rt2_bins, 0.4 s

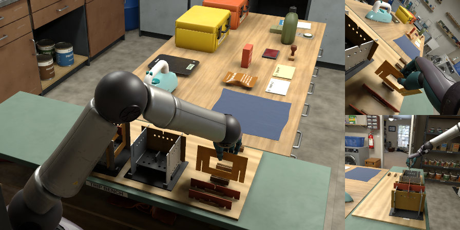R 575 -232 119, 15 3 -99, 95 29 15, 0, tips 16 40 124, 23 53 126, 4 52 124, -12 49 122, -27 49 109. Base. Camera -379 -576 886, 75 40 -53, 49 -87 2

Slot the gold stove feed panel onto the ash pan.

0 115 154 203 127 130 128 255 128 128 128 128 128 128 128 128 128 128 128 128 128 128 128 128 128 128
